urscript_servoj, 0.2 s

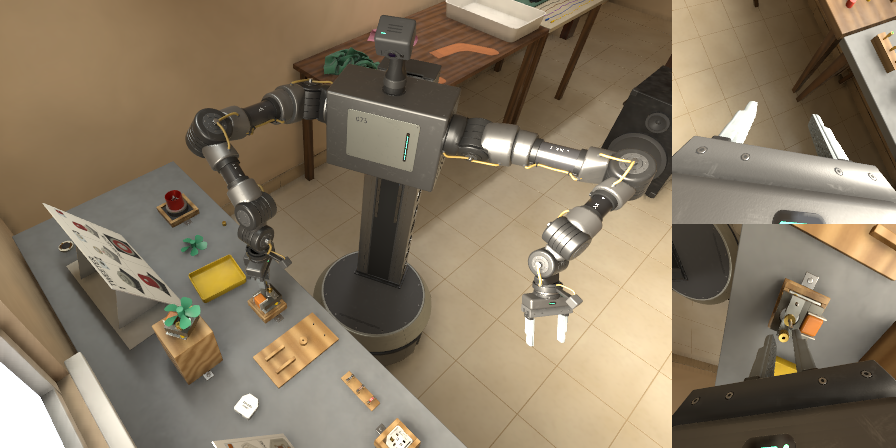R joints 105 22 -127 99 -57 9 -114, 534 -203 98, 0 0 -100, 99 17 0, 24. L joints -29 100 13 122 -55 -33 -29, 448 573 156, 50 29 -82, 50 -87 0, 73. Torso joints 743. Base. Camera 1200 288 1216, -63 -25 -73, -38 92 1
servoj([1.8295, 0.3762, -2.2135, 1.7233, -0.9978, 0.1626, -1.9976]) # right
rq_move(200) # right
servoj([-0.5091, 1.7505, 0.2182, 2.1337, -0.9535, -0.5725, -0.5104]) # left
rq_move(86) # left
set_torso([0.743])
set_base([0.000, 0.000, 0.0000])

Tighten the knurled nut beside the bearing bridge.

servoj([1.8130, 0.3751, -2.2122, 1.7175, -0.9965, 0.1500, -2.2403]) # right
rq_move(255) # right
servoj([-0.5043, 1.7472, 0.2169, 2.1343, -0.9569, -0.5728, -0.5117]) # left
set_base([0.000, 0.000, 0.0005])
